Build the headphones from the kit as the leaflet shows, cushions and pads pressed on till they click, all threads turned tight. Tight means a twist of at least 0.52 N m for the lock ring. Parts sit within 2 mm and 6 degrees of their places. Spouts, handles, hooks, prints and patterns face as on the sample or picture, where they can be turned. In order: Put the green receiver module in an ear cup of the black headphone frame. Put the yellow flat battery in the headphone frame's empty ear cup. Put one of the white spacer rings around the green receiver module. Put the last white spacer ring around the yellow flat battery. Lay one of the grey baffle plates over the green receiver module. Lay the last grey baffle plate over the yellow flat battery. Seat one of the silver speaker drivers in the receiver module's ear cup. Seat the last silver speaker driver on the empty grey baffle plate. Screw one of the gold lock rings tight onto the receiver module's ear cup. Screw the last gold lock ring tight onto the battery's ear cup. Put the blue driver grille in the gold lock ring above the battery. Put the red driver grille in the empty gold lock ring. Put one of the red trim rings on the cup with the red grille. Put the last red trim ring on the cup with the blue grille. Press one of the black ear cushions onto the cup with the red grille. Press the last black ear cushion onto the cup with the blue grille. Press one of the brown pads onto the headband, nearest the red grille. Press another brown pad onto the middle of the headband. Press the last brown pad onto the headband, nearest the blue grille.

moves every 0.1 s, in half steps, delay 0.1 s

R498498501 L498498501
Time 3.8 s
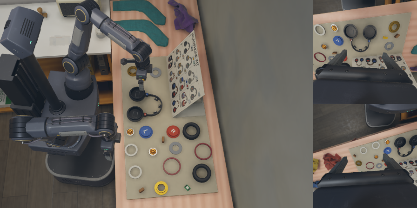C563 R453843373500600500512500599110e376793372 L484864468500600500512500599110e422794515

B499497506
B498491521
B497482539
B497476552
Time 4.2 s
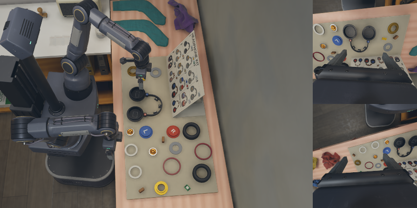C563 R457843375500600500506500600110e379793369 L482864471500600500506500600110e418794514

B497475555
B497479548
L499500502 B498486532
B499494513
